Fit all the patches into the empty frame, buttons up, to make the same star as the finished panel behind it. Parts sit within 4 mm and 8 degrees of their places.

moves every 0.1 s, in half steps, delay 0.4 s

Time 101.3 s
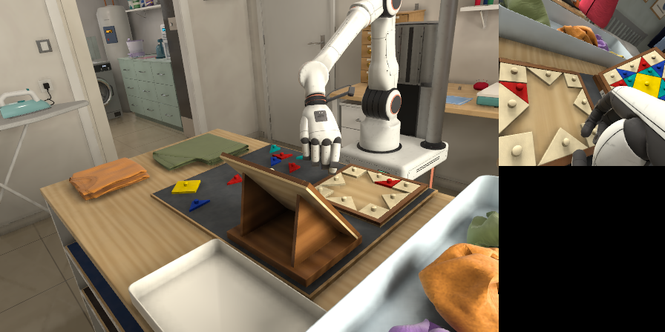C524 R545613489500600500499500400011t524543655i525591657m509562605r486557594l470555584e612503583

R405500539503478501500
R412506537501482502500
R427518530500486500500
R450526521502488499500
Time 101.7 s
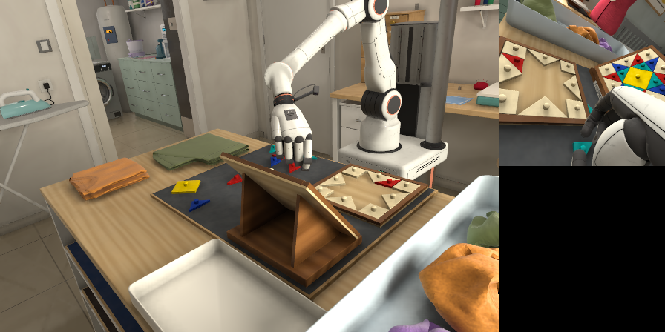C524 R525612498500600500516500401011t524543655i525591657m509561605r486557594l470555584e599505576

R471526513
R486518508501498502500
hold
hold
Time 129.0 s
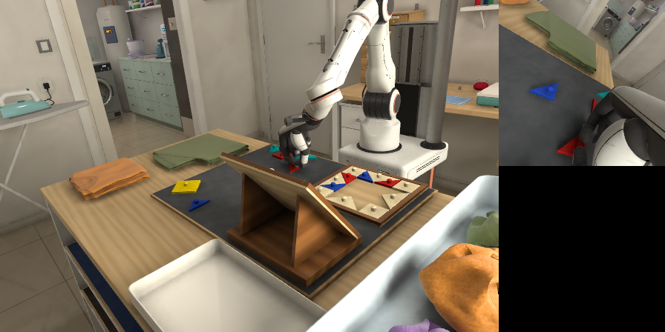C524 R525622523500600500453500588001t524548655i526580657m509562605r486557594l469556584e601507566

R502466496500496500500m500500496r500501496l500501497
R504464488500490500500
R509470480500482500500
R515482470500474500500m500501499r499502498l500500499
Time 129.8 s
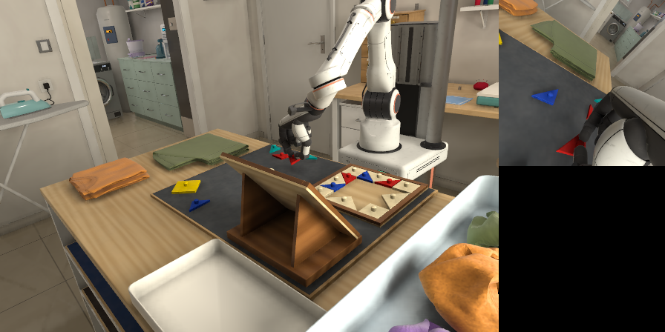C524 R526613520500600500446500584000t524550654i526580657m509562595r486558585l469558577e604505570

R519498458497464499500
R519498458498464501500
R519498458498464501500
R519498458499464498500
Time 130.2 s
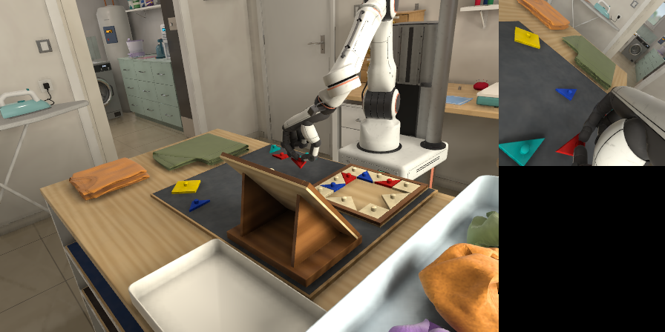C524 R530612511500600501426499568000t525550654i526580656m509563594r486560584l469558576e607505571

R517498459499466498500
R519498458497464499500
R519500458497464499500
R517498459497466499500
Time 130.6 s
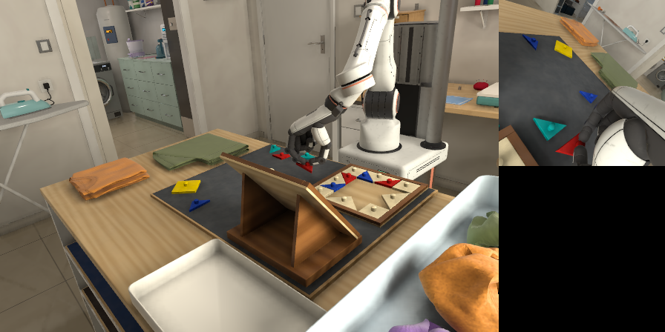C524 R534612501500600501411499545000t525550654i526580656m509563594r486560584l469558576e609504573

R517498459497466499500
R517498459497464499500
R519498458497464499500
R519498458497464499500
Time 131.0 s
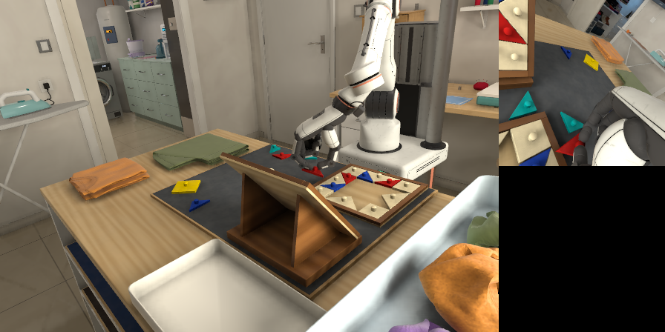C524 R538613492500600501402500520000t525550654i526580656m509563594r486560584l469558576e611504574

R517498459497464499500
R517498459497464499500
R518498461497466499500
R514502466497472499500
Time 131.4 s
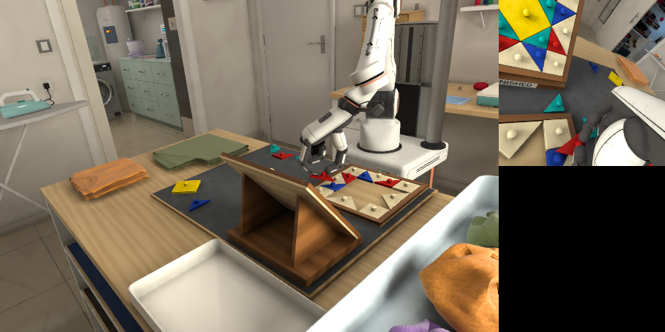C524 R542613482500600501400500493000t525550654i526580656m509563594r486560584l469558576e611504575

R509506473497478499500
R507510484497486499500
R503510493497492499500
hold
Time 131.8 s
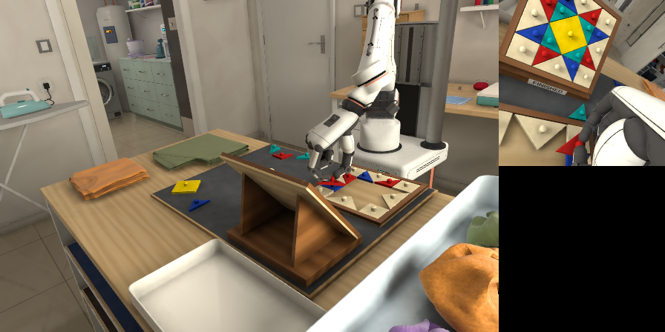C524 R546613473500600501406501467000t525550654i526580656m509563594r486560584l469558576e611504574

R498500501
hold
hold
R500508504500502500500
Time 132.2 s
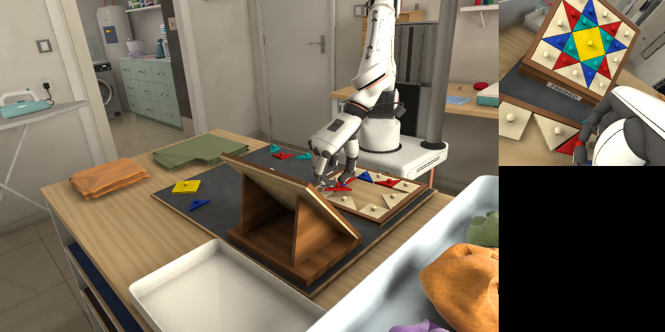C524 R548615468500600501410501456000t525550654i526580656m509563594r486560584l469558576e611504573

R500516504500506500500
R499522503
R498520501
R494516501
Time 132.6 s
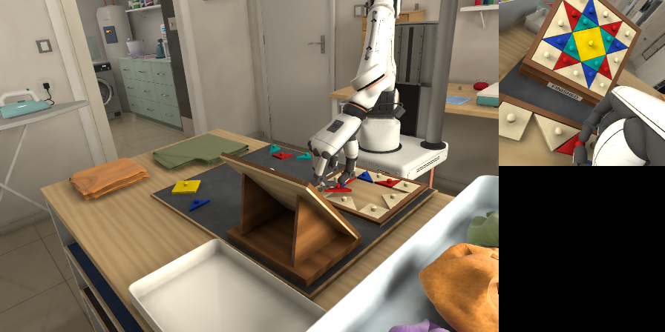C524 R547615468500600500410500456000t525550654i526580656m509563594r486560584l469558576e611504572

R490510499
hold
hold
hold
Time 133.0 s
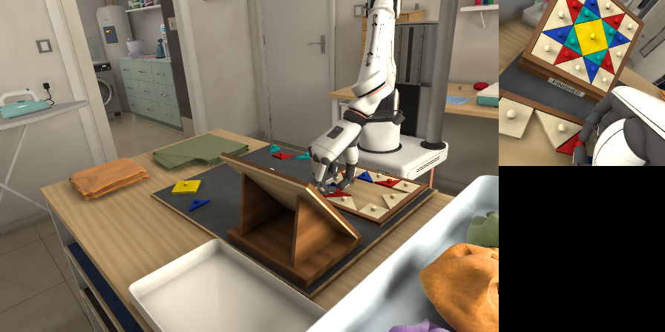C524 R547620468501600501409501458000t525550654i526580656m509563594r486560584l469558576e610505570

Rt500502500i500499500
R498500501t500499500i500499500
Ri500501500
Rt500498500i500502500
Rt500498500i500503500
Rt500497500i499503500
Rt500493501i499508500m500500503r500499503l500499502
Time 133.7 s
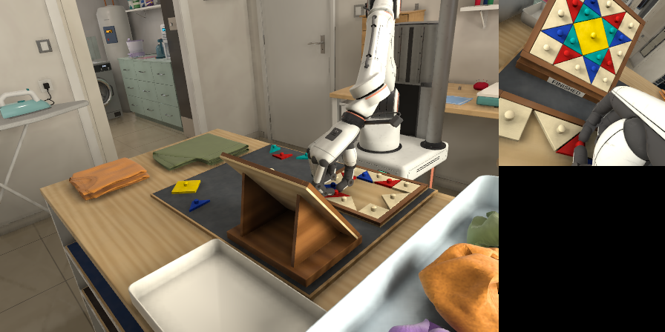C524 R546620468500600500409500458001t525549654i526580657m509563594r486560584l469558576e609505569

Rt500493501m500498505r500497505l501498505
Rt500497501m500498506r500497505l501498505
Rt500501500m500500507r500498505l501499505
Rm500501506r500500503
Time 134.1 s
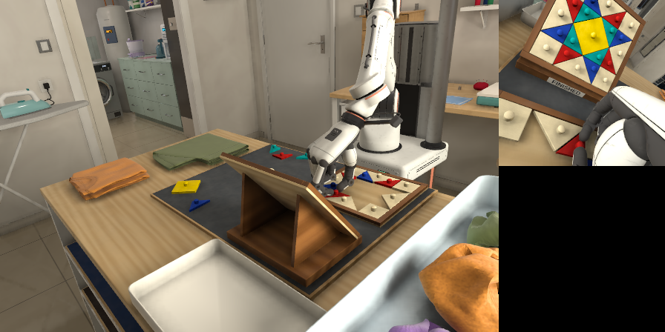C524 R546621468500600500409501458004t524547654i526583657m509563594r486560584l469558576e609505569

Rm500500503r500500503l500500503
R501494502t500501500m499500502r500500502
R501484502r500501502
R498474504
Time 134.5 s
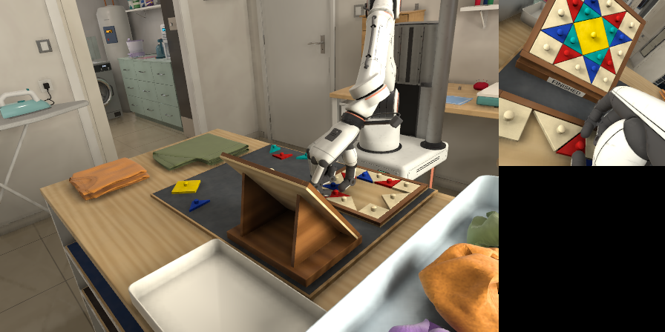C524 R546621468500600500409501458012t524542655i525590657m509561601r486556589l470556582e609505569

R495466508l501500500
R485466518500498500500r500500501
R474472530500494500500
R459482544500490500500
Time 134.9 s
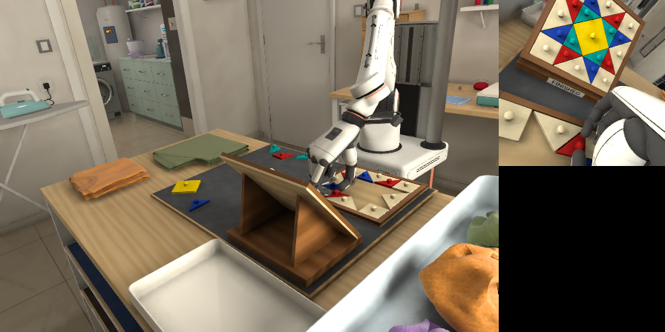C524 R546619468500600500409501458011t525543655i525590657m509561605r486557593l469556584e609505569

R443492560500488500500
R435498570500486500500
R433498574500486500500
R433498571500486500500
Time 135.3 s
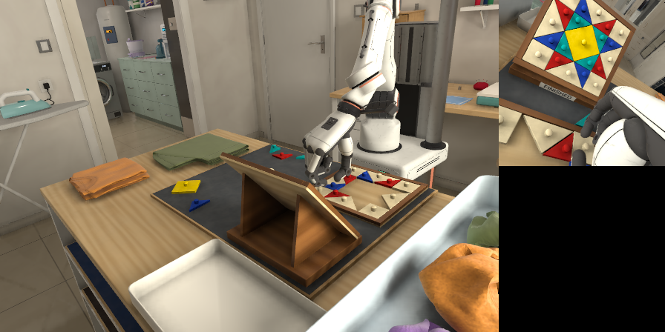C524 R543613471500600500410500456011t525543655i525590657m508561605r486557594l470556585e611504574

R435498570500486500500
R434500573501486502500
R437498569499486503500
R438498568501486502500
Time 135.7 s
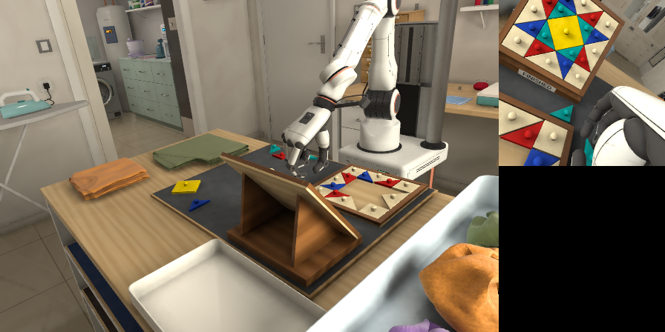C524 R530612485501600500415501447011t525543655i525590657m508561605r486557594l470556585e612503581

R437498569501486502500
R437500569501486502500
R437500569500486500500
R437504566500488500500
